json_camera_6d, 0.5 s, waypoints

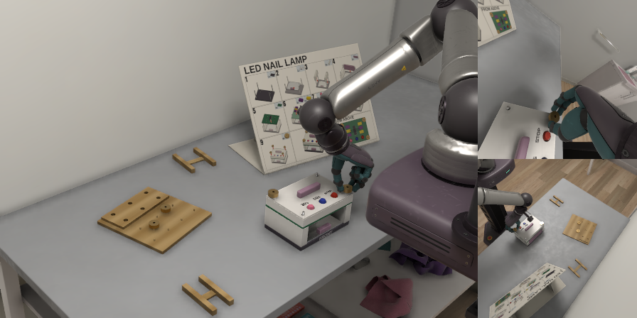R 256 63 1498, -3 87 50, 92 -17 36, 18, tips 16 29 124, 23 62 125, 6 62 125, -10 42 57, -22 42 51. Base. Camera 891, 3 -87 -49
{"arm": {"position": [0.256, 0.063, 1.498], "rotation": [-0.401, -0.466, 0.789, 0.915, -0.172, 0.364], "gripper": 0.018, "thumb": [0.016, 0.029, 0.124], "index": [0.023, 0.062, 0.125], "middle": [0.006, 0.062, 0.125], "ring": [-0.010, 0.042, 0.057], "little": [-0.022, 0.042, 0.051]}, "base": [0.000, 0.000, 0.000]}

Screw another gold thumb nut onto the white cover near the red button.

{"arm": {"position": [0.256, 0.062, 1.496], "rotation": [-0.311, -0.475, 0.823, 0.950, -0.123, 0.288], "gripper": 0.003, "thumb": [0.016, 0.034, 0.123], "index": [0.023, 0.061, 0.124], "middle": [0.006, 0.060, 0.125], "ring": [-0.010, 0.043, 0.056], "little": [-0.022, 0.042, 0.051]}, "base": [0.000, 0.000, 0.000]}
